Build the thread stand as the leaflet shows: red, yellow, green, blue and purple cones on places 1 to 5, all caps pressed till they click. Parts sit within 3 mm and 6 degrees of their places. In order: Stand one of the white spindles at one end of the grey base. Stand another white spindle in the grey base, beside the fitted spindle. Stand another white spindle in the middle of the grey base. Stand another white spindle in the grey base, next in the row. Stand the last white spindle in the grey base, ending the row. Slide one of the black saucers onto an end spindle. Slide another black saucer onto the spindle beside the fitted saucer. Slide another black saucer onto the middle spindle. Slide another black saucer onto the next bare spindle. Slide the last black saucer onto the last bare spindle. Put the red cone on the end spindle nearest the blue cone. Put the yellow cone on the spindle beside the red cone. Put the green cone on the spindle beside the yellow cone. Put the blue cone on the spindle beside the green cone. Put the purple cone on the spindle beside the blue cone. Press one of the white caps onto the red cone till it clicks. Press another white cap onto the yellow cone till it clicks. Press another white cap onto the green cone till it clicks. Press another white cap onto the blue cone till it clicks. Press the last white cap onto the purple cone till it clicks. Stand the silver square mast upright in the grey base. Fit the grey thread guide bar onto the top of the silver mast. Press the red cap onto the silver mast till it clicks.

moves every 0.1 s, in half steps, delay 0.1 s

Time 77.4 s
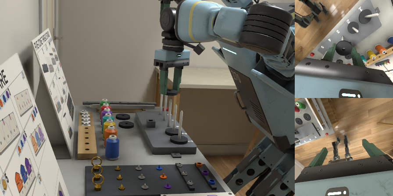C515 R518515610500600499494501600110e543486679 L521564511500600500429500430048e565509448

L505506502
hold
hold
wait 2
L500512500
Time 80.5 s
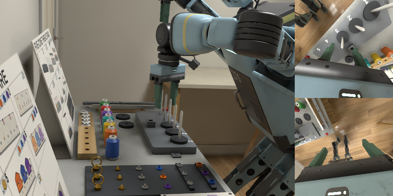C515 R518515610500600499494501600110e543486679 L517573513500600500429500430058e561512450

L414508528e443500551
L415534528500498500500e443512551
L421542524e447516551
L437538518
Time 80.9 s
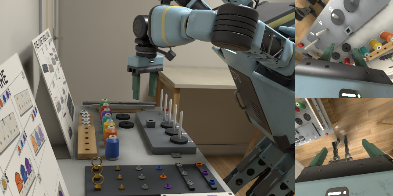C515 R518515610500600499494501600110e543485679 L499571519501600500429500429058e549510461

L459528513
L477520507
L487514505
L493510501
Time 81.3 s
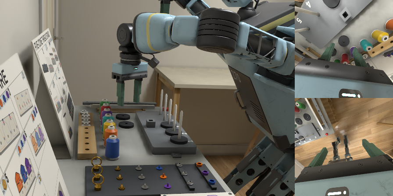C515 R518515610500600499494501600110e543485679 L489578522500600500429500429058e543513468

hold
L500502500
hold
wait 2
L502520501
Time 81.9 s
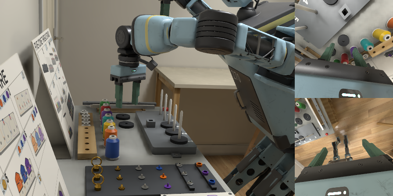C515 R518515610500600499494501600110e543485680 L488579522500600500430500429058e542514468

L504542502
L502558501
L500560500
L500550500
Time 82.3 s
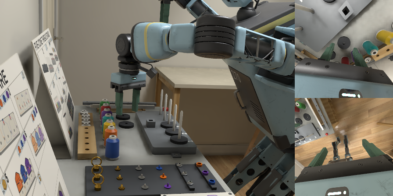C515 R518515610500600499494501600110e543485680 L488587522500600500429500429058e541518468

L500532500
L500520500
L500512500
L500506500
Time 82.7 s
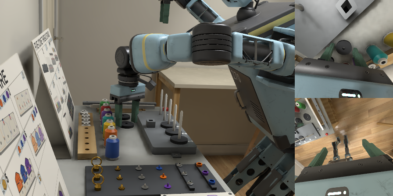C515 R518515610500600499494501600110e543485680 L488595522500600500430500429058e540522468

hold
L500500500500502500480
hold
hold
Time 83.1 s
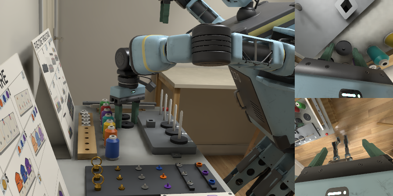C515 R518515610500600499494501600110e543485680 L488596522500600500429500429054e540522468

hold
L500496500
L500476500e503484499
L500452500e507472499
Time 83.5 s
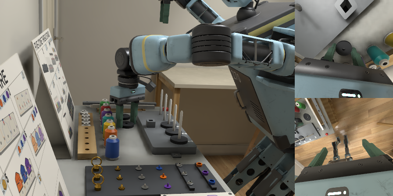C515 R518515610500600499494501600110e543485680 L488595522500600500429500430048e540522468

L504426502e510464498
L510410502e516456494
L533410504
L560424507
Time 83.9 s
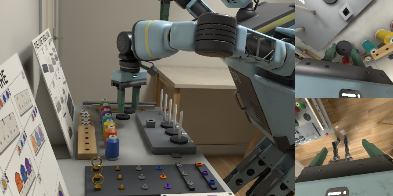C515 R518515610500600499494501600110e543486679 L489580522500600500429500430048e542514468

L577438510
L583446510
L585462511
L578478510e528482482
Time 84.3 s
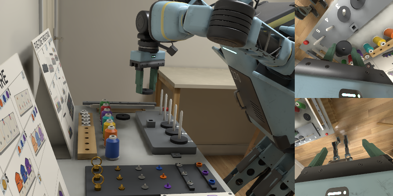C515 R518515610500600499494501600110e543486680 L505566524499600500429499430048e550507462

L558494508e518488488
L537504505e510496491
L522508505
L512510503
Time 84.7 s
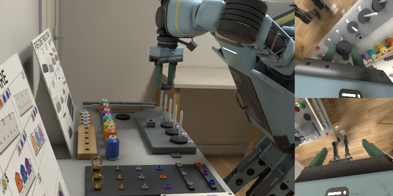C515 R518515610500600499494501600110e543485679 L518563526500600500429500430048e554504459

hold
hold
hold
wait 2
L502512501
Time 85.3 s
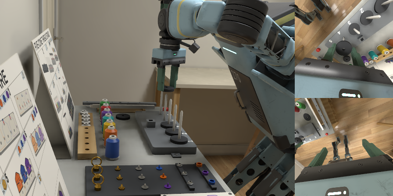C515 R518515610500600499494501600110e543486679 L519565527500600500429500430048e554505458

L502524501
L500528500
L500530500
L500542500
